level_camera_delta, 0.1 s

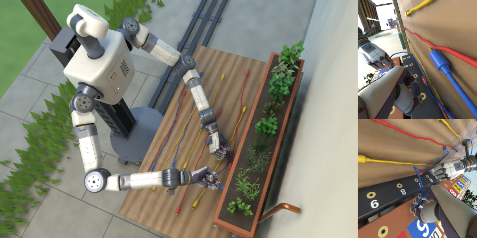R 39 1282 264, 86 17 -48, 32 55 77, 0, tips 17 44 123, 24 51 125, 6 44 122, -10 41 61, -22 40 55. L 101 1380 435, 77 46 -44, 49 0 87, 0, tips 17 -39 106, 19 -51 108, 7 -43 68, -10 -41 61, -22 -40 55. Base. Camera 1422, -9 90 42, 99 10 0

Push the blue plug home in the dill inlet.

R513500497500500499500t498502500i498498500m501504502r500500500l500500500 L503503499500500501500t501498499i500501498m500500501r500501501l500500500 B500500500
